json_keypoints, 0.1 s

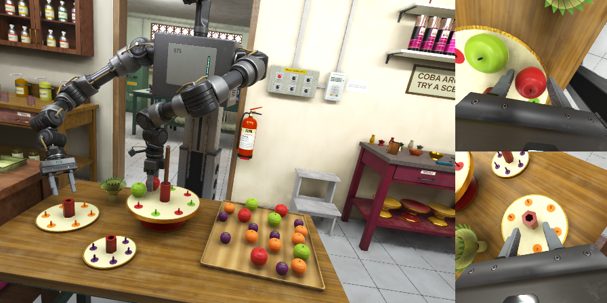R 501 -298 90, 32 56 -77, 86 -50 0, 46. L 324 -42 106, 0 0 -100, -97 -24 0, 67. Base. Camera 1208 440 578, -94 -20 -29, -25 96 13
{"right": {"points": [462.6, -364.2, 182.2, 472.5, -280.9, 90.3, 529.7, -314.3, 90.0]}, "left": {"points": [323.7, -42.3, 226.4, 281.7, -52.5, 106.4, 365.8, -32.2, 106.4]}, "base": [0.0, 0.0, 0.000]}

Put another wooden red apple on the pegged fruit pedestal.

{"right": {"points": [462.6, -364.1, 182.4, 472.5, -280.7, 90.5, 529.7, -314.1, 90.2]}, "left": {"points": [323.8, -42.4, 239.2, 281.9, -52.7, 119.2, 365.9, -32.4, 119.3]}, "base": [-0.2, 0.0, 0.000]}
